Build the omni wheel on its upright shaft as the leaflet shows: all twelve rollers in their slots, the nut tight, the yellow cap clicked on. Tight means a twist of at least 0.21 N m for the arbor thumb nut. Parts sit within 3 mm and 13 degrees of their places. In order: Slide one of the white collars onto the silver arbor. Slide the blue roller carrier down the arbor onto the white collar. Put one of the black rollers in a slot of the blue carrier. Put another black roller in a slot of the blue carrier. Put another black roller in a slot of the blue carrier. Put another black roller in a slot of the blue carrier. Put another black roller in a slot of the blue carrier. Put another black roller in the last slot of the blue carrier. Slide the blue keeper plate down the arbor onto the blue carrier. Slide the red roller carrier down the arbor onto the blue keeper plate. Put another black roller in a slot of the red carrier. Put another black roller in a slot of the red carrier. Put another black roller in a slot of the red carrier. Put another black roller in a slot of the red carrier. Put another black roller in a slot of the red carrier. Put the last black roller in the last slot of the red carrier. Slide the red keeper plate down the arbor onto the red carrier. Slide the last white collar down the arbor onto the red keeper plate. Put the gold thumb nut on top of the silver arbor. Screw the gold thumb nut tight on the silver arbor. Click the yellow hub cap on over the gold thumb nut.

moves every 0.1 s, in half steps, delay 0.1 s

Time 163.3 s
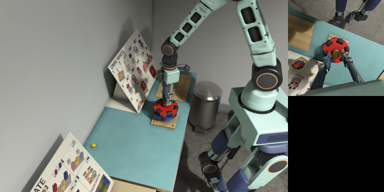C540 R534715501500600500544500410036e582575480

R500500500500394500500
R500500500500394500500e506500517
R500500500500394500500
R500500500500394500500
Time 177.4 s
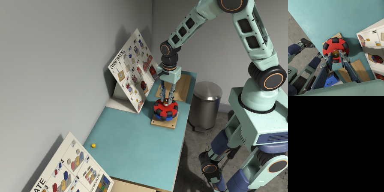C540 R534716501500600500421500562025e575578464

R498500501500606500500e488510472
R498500501500606500500
R498500501500606500500
R498500501500606500500e481522453
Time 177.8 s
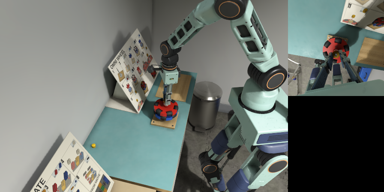C540 R534716501500600500491500600025e573580457

R498500501500606500500
R498500504502602499500
R498500504502592499500
R498500504502576499500e478534453
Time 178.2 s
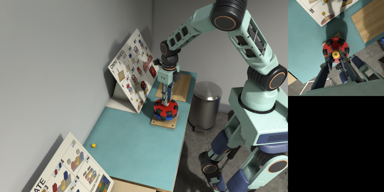C540 R534716501500600499564500577025e569585448

R498500504503542501500
R498500504503514501500e493512481
hold
hold
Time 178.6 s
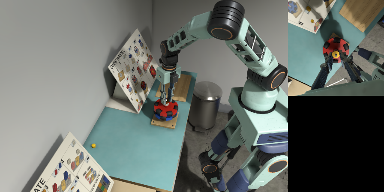C540 R534716501500600500583500556025e566590441

R498500504502498499511
hold
hold
hold
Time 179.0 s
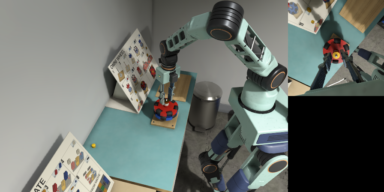C540 R533716501500600500583500556036e565590441

R503500501500494500500
R503500501500468500500
R500500500500440500500
R500500500500414500500
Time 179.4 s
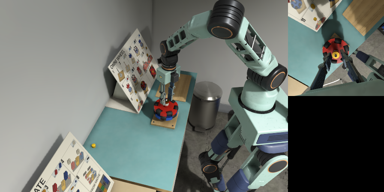C540 R533716501500600500572500569036e566589442

R500500500500398500500
R500500500500394500500
R500500500500390500500
R500498500499392498500
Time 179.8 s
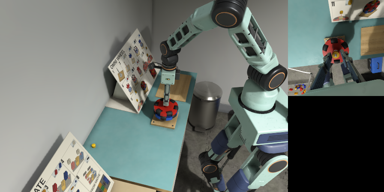C540 R533716501500600500504500600036e570584450

R500498500499392498500
R500500500500392500500
R500500500500390500500
R500500500500392500500
